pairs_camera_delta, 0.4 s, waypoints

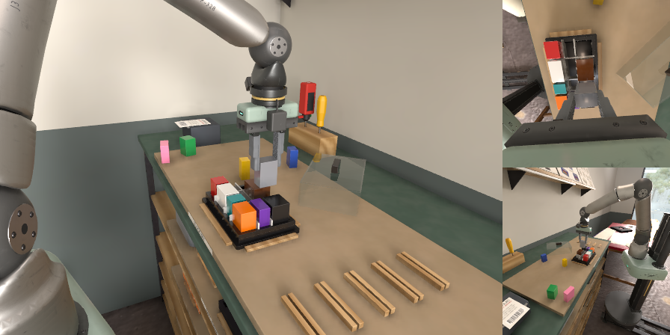R 30 -11 679, -1 92 39, 90 -16 41, 39. Base. Camera 401, 1 -92 -39

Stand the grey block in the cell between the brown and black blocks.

position x=+4 y=+7 z=-1 rotation rx=-0.1 ry=+0.3 rz=+0.0 grip=-10 | base forward=+0 left=+0 turn_left=+0.0
